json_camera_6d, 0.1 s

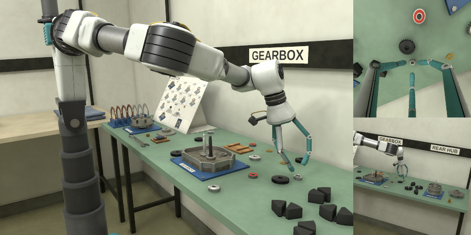R 364 144 911, 33 92 19, 60 -36 72, 38, tips 0 -26 200, 22 13 200, -22 13 200. Base. Camera 416, -6 -97 -22
{"arm": {"position": [0.364, 0.144, 0.911], "rotation": [-0.731, 0.128, 0.670, 0.595, -0.360, 0.718], "gripper": 0.038, "thumb": [0.000, -0.026, 0.200], "index": [0.022, 0.013, 0.200], "middle": [-0.022, 0.013, 0.200]}, "base": [0.000, 0.000, 0.000]}

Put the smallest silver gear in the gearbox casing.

{"arm": {"position": [0.375, 0.155, 0.914], "rotation": [-0.769, -0.018, 0.639, 0.621, -0.261, 0.739], "gripper": 0.038, "thumb": [0.000, -0.025, 0.199], "index": [0.022, 0.013, 0.200], "middle": [-0.022, 0.013, 0.200]}, "base": [0.000, 0.000, 0.000]}
